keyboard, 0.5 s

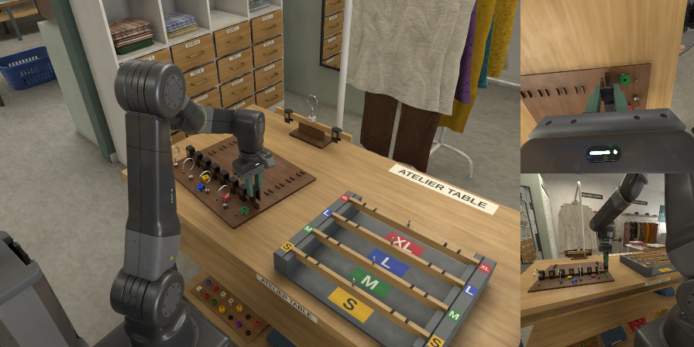R -55 756 941, 0 100 0, -77 0 -64, 21. Base. Camera 834, -3 59 80, 100 5 0

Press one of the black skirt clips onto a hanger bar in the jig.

> d78 r52 s41 q1 x21
